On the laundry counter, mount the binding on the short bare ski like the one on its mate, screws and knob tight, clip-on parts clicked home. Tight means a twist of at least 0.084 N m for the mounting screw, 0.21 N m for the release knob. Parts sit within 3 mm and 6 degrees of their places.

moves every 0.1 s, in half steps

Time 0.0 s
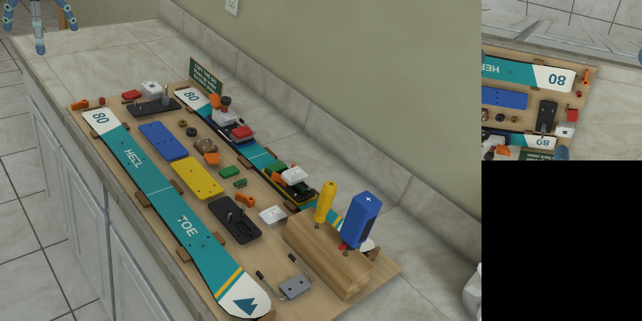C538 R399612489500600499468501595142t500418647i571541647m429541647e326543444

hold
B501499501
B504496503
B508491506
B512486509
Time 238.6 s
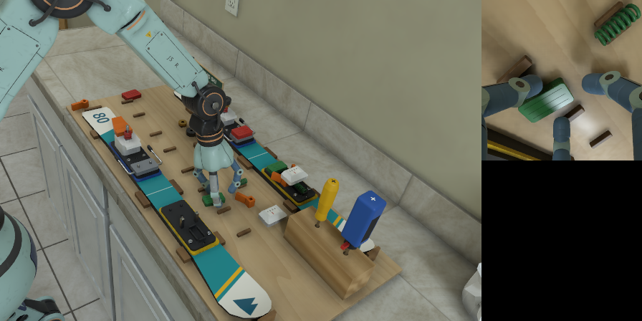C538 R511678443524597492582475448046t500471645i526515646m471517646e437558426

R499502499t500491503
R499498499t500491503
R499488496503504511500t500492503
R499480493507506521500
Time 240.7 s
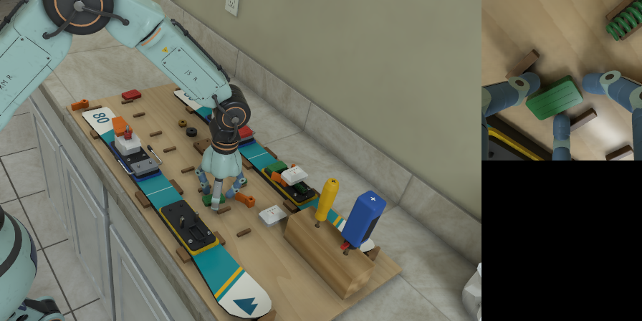C538 R509679442500600500582500443046t500469647i526515646m473516646e444563424

R500502500t500507499i496498500m505497500
Rt500513499i491495500m510494500
Rt500512500i490495501
R500502500t500502499i497499499m503498499
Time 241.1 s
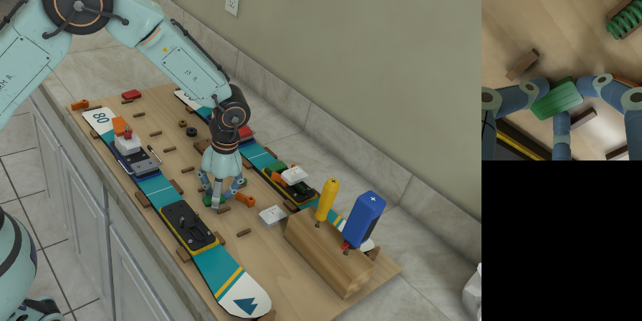C538 R509679442500600500582500443031t500478647i521512647m478513647e444563424

Rt500503498i495497497m506496497
Rt500506496i491495495m511494495
Rt500507497
R500496500t500508497i491495496m510494496
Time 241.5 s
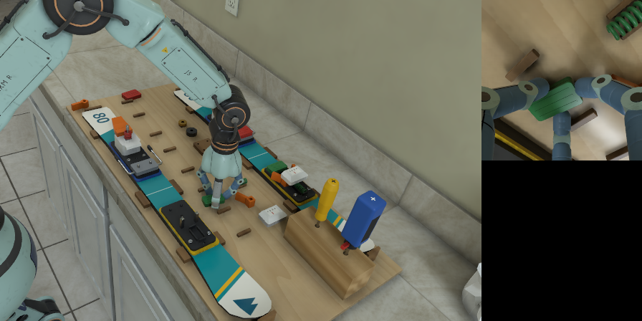C538 R509679442500600500582500443029t500478646i519511645m480512646e444563424

R500492500t500506498i494496498m508495497
R500486500t500505499i495497499m506496498
R500482500
R500478500t500505498i495497498
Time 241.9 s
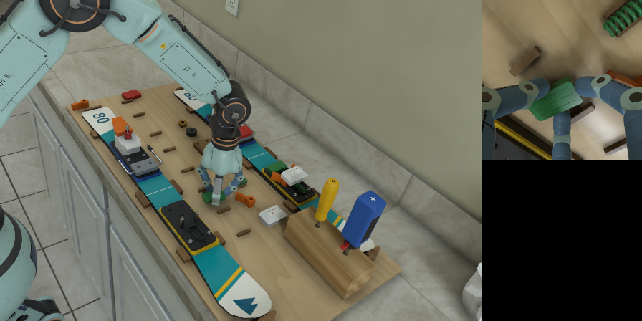C538 R509676442500600500582500443030t500478646i520511646m479512646e443562423

R500480500m506495497
R500488500
hold
hold
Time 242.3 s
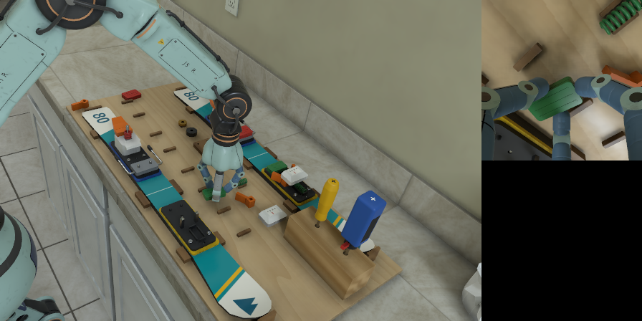C538 R509674442500600500582500443030t500478646i520511646m479512646e442561423

R490480493500496500500
R476462484500492500500
R451458467500486500500
R429466452500480500500
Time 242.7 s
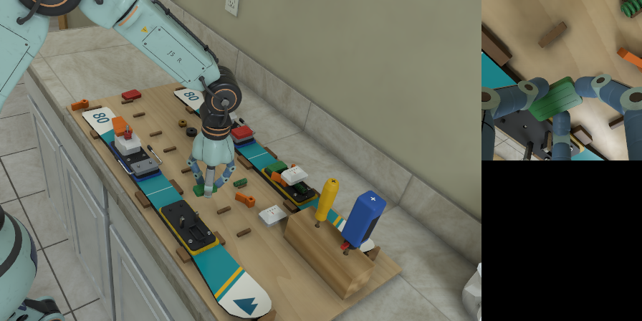C538 R501667437500600500586500450030t500478646i520511646m479512646e435556420

R421484446500478500500
R425506450500482500500t500507498i493496497m507494497
R451524467500488500500t500508497i492495496m509493496
R479532484t500507498i493496497m507494497
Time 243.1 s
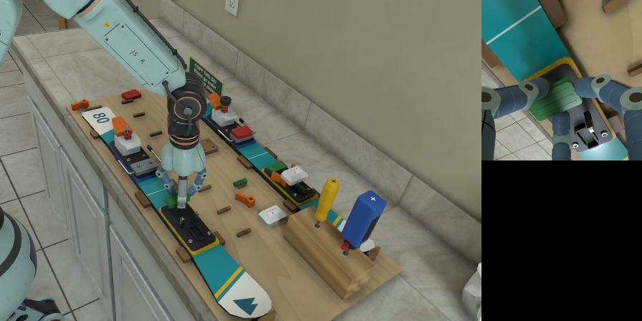C538 R488669428501600501592499460029t500478646i519511646m479511646e424549416

R494524494499498501500t500506498i495497498m506495497
Rt500505498i496497498
hold
hold
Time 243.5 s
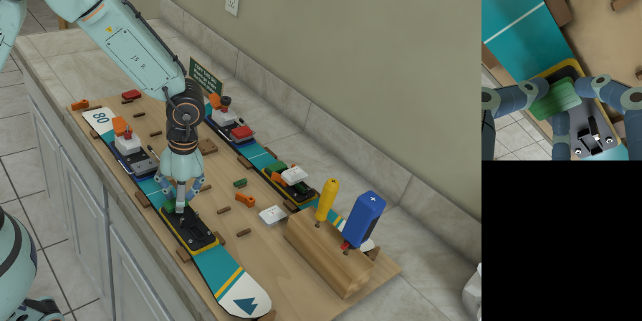C538 R488671427501600500592499461030t500478646i520511646m479511646e425550416

R500502500499500501500
R501506501497498503500
R501508501497498503500
R500508500
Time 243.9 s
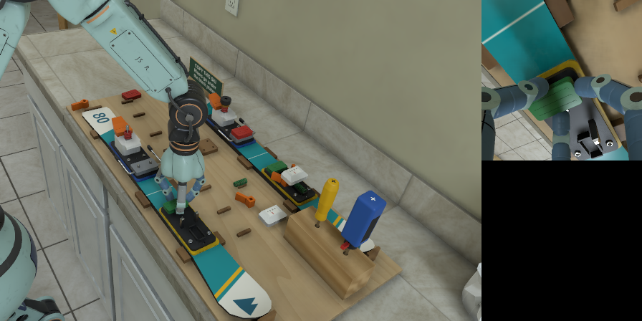C538 R488673427499600499592500461030t500477646i520510646m479511646e427550417

R500506500
R499506501
hold
R500502500
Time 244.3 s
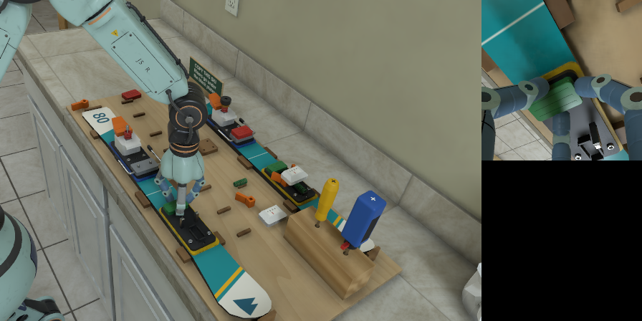C538 R488673427499600499592500462030t500478646i520511646m479512646e428551417

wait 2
Rt500504498i497498499m504496498
Rt500501500i499499500m501499500
Rt500499500i501501500m499501500
Rt500497500i502501500m498501500
Rt500498500
hold
R500498500
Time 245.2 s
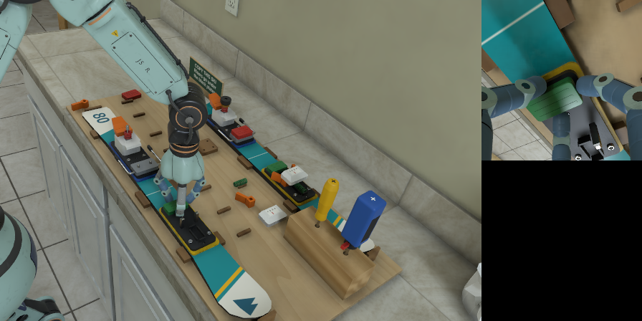C538 R488674427499600499592500461035t500475646i522512646m477513646e428551417

R500492500t500499500i501501500
R500484500t500498500
R500484500
R499486499t500505501i496498501m504498501
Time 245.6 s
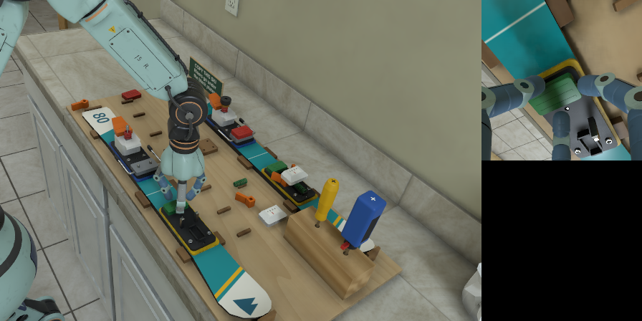C538 R488671427499600499592500462037t500473646i523512646m477513646e426550416

R493490493501500499500t500511501i491495501m510495501
R489494489t500512500i490495500m510495500
R492498491501500499500t500506498i492496497m508496497
R497500497t500519490i477487485m524486485
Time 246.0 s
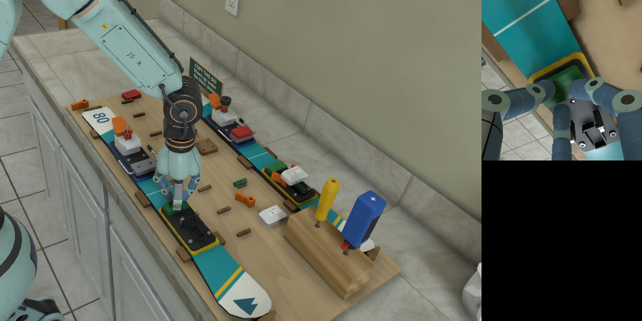C538 R486670426500600500592500462015t500485647i514508646m486508646e423549415

Rt500506498i493496497m507496497
Rt500513494i486492492m514492491
Rt500497504i504503506m496502505
Rt500496502i504503503m497502503
Rt500498501i502502502m498501502
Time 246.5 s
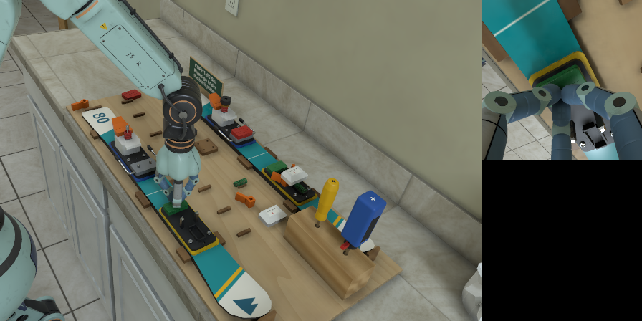C538 R486670426500600500592500462003t500490646i508505645m492504645e423549415

Rt500504498i496498498m504498498
R500504500t500515493i482490489m517491489
R500508500t500522487i474485479m526485479
R500514500t500499501i501500501m500500501
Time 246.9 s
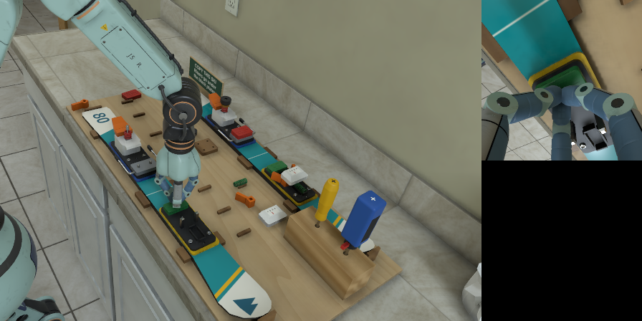C538 R486670426500600500592500462000t500494644i505503644m494503644e424549416

R500518500t500495502i505502503m495502503
R500520500m495503503
R500528500t500495503
R500532500t500495503i503502502m497502502
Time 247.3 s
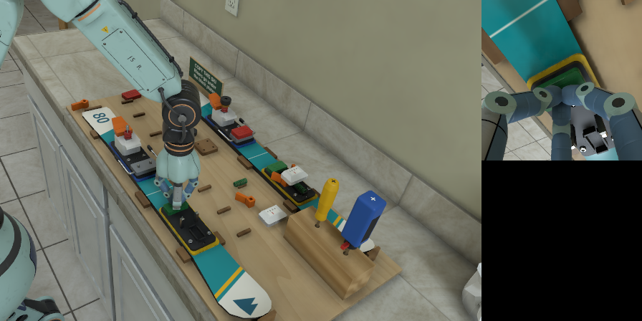C538 R486672426501600500592499462000t500493644i506504644m493504644e425549416

R499534499t500501500i496498498m504498498
Rt500507497i488493493m512493493
Rt500513493i481488487m519489487
R500522500t500518489i475485480m525485480
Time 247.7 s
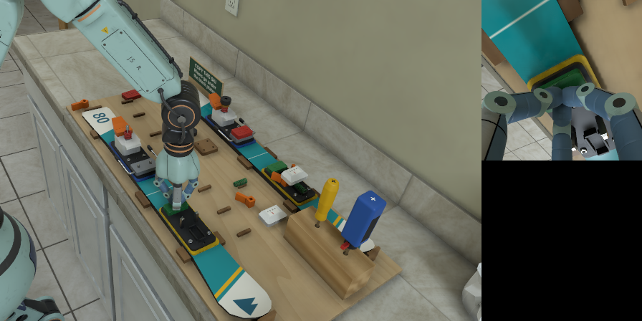C538 R486672426501600500592499462000t500494642i505504643m494504643e425549416

R500510500t500519488i474484478m526485478
R501496499t500519488m526485478
R501484499i475485479m525486479
R500484500t500518489i476486481m524486481
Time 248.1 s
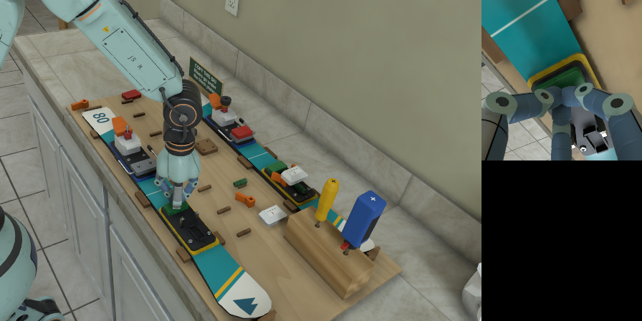C538 R486671426500600500592500461000t500494643i505503643m495503643e424549415

Rt500516490i478487482m522487482
Rt500515491i480488484m521488484
Rt500494503i504502503m496503503
R503496500t500498501i500500501m500500501
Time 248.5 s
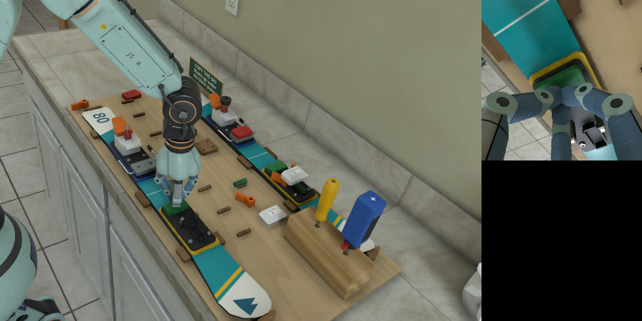C538 R486670426500600500592500462000t500493644i506503644m494503644e423549415

R518478507500492500500t500495501i503502501m497502501
R540464514500482500500t500491501i509505501m492505501
R573468526501466501500t500486501i513508501m487508501
R603480536501452501500i512507501
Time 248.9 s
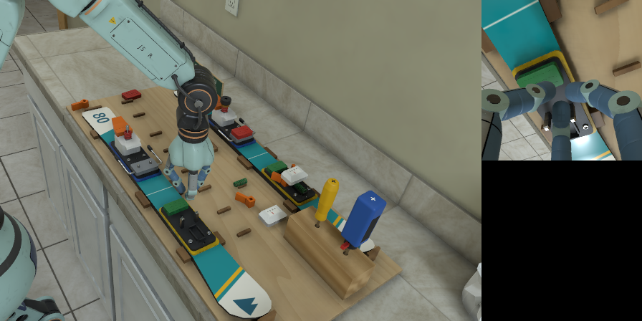C538 R495664429500600500597500475016t500483646i513507646m487507646e427550416

R617492541500446500500
R617500541500444497500
R613514540500446497500
R599526534501456499500
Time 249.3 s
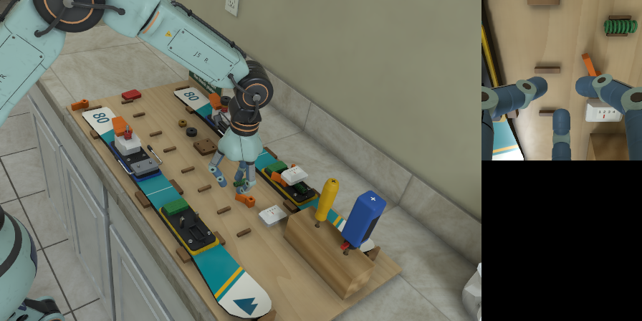C538 R520663438499600500599501516031t500476646i521512646m480511646e445563421

R564538521501474499500
R528544509501488499500
R506528503
R500510500
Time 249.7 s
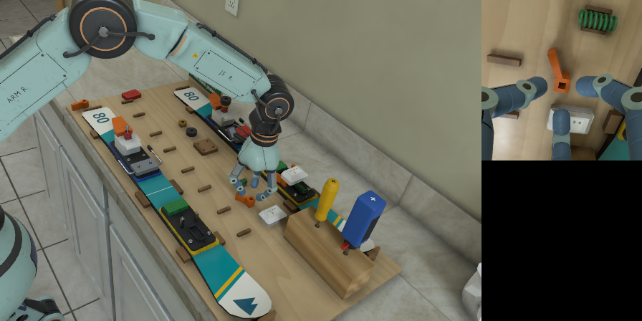C538 R529671441499600500596501529031t500476646i521512646m479512646e453571423

hold
hold
R500506500
R500514500499500499500
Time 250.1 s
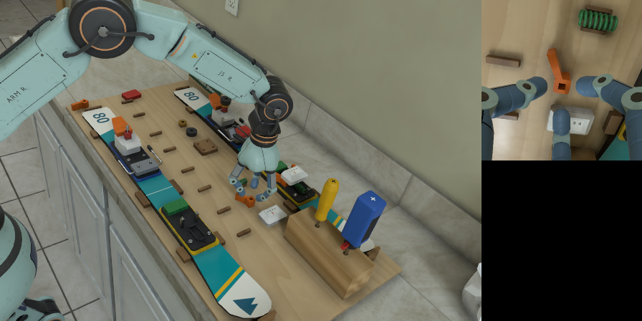C538 R529671441500600500596500528031t500476646i521512646m479512646e454571423

R501520499
R501520499
R501518499
R500514500
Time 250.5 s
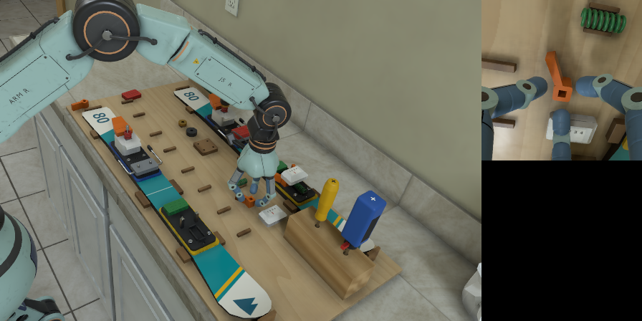C538 R529676441500600500596500528031t500476646i521512646m479512646e455573423

R500510500
R500506500
R500504500
Rt500504500i496498500m504498500
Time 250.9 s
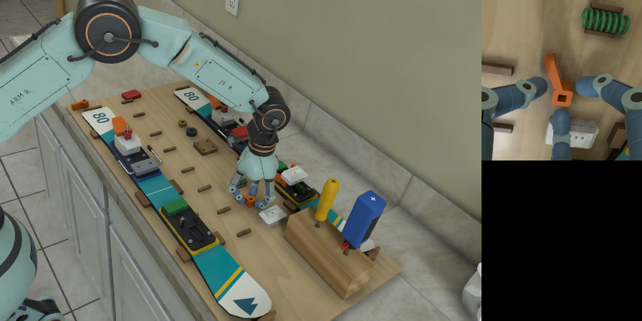C538 R529677441500600500596500528031t500476646i521512646m479512646e455574423

hold
hold
Rt500504500i496498500m504498500
Ri496498500m504498500
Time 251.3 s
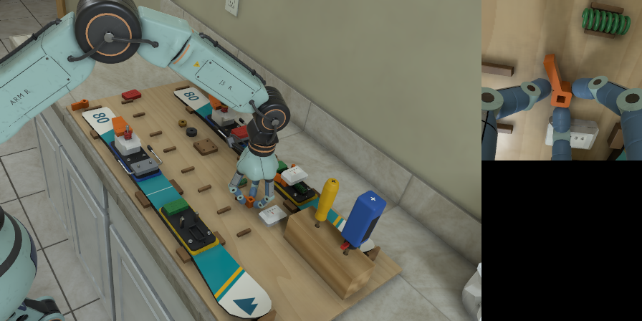C538 R529677441500600500596500528023t500481646i517510646m483509646e455574423

Rt500504500i496498500m504498500
Rt500499500i501500500m502499500
Rt500502499i496497498m504498498
Rt500506497i492495495m508496495
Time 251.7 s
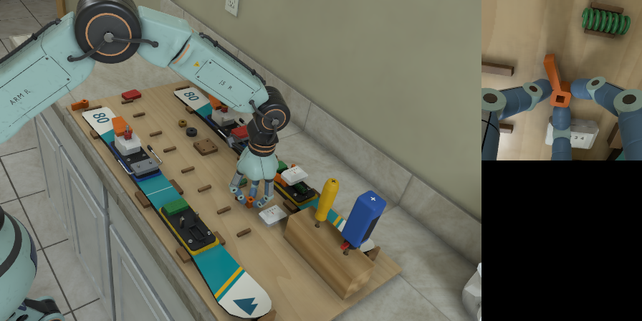C538 R529677441500600500596500528020t500482646i516509647m485508647e455574423

Rt500509496i488493494m510494494
Rm509495495
R500496500
R500492500i490494495
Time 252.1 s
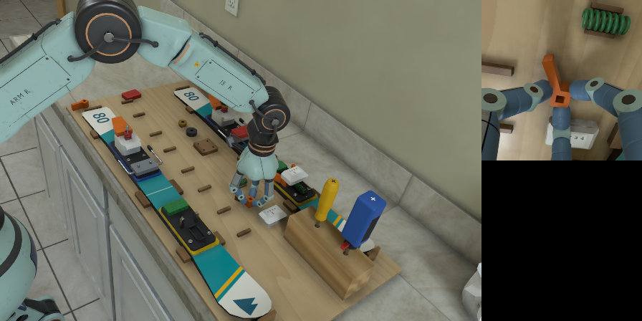C538 R529677441500600500596500528017t500483646i514509646m487507645e455574423

R500486500
R500480500
R500478500
R500480500
